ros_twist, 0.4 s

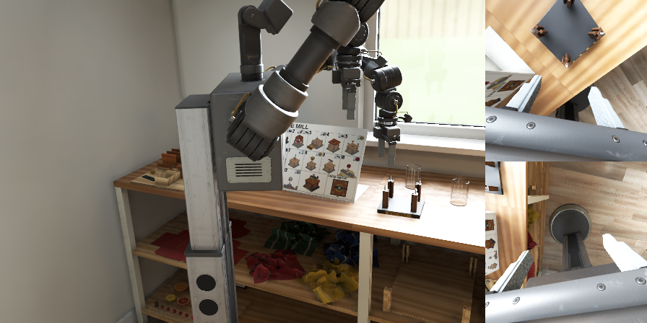R 317 -19 468, 0 0 -100, 0 -100 0, 110. L 488 302 216, 0 0 -100, 22 -98 0, 74. Base. Camera 177 -1264 755, -13 94 -33, 99 11 -6

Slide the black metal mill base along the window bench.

right_twist: {linear: {x: 0.000, y: 0.000, z: 0.000}, angular: {x: 0.00, y: 0.00, z: 0.00}}
right_gripper: {position: 0.110}
left_twist: {linear: {x: 0.025, y: 0.002, z: -0.018}, angular: {x: 0.00, y: 0.00, z: -0.15}}
left_gripper: {position: 0.074}
cmd_vel: {linear: {x: 0.000, y: 0.000}, angular: {z: -0.002}}
